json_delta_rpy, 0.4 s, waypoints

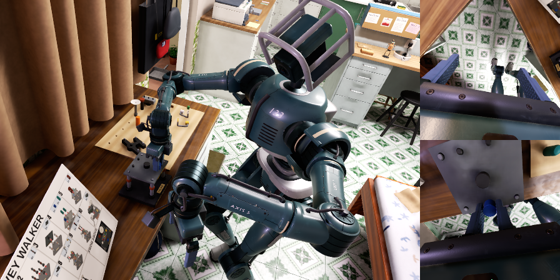R 443 -100 140, 0 0 -100, -64 -77 0, 22. L 496 310 292, 0 0 -100, 0 -100 0, 110. Base. Camera 672 685 930, -37 -69 -62, -92 37 15

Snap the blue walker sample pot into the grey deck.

{"right": {"position": {"x": 0.2, "y": 0.0, "z": -12.6}, "grip": 0.00}, "base": {"forward": 0.0, "left": 0.1, "turn_left": 0.0}}
